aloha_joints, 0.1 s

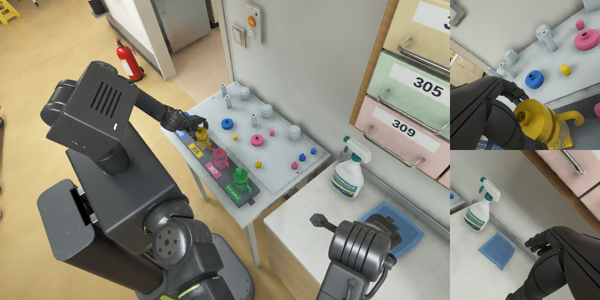R joints -65 76 92 125 87 -81 21, 376 -426 389, 0 0 -100, 100 0 0, 81, tips 13 -10 103, 18 89 104, 3 90 105, -11 90 102, -24 88 86. L joints 74 79 -118 137 12 -68 104, 365 298 104, 1 0 -100, -94 -34 -1, 62, tips 13 -2 105, 20 -77 106, 5 -77 105, -8 -34 56, -18 -33 50. Torso joints 844. Base. Camera 101 -452 1009, 26 54 -80, 79 -60 -15
[1.294, 1.372, -2.061, 2.391, 0.218, -1.192, 1.822, 0.77, 0.013, -0.002, 0.105, 0.020, -0.077, 0.106, 0.005, -0.077, 0.105, -0.008, -0.034, 0.056, -0.018, -0.033, 0.050, -1.127, 1.320, 1.600, 2.185, 1.516, -1.407, 0.369, 1.00, 0.013, -0.010, 0.103, 0.018, 0.089, 0.104, 0.003, 0.090, 0.105, -0.011, 0.090, 0.102, -0.024, 0.088, 0.086, 0.844, 0.000, 0.000, 0.000]

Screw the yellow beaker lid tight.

[1.296, 1.377, -2.061, 2.392, 0.218, -1.185, 1.811, 0.67, 0.013, -0.006, 0.105, 0.020, -0.073, 0.106, 0.005, -0.072, 0.105, -0.008, -0.034, 0.055, -0.018, -0.033, 0.050, -1.126, 1.319, 1.600, 2.186, 1.516, -1.408, 0.369, 1.00, 0.013, -0.010, 0.103, 0.018, 0.089, 0.104, 0.003, 0.090, 0.105, -0.011, 0.090, 0.102, -0.024, 0.088, 0.086, 0.844, 0.000, 0.000, 0.000]
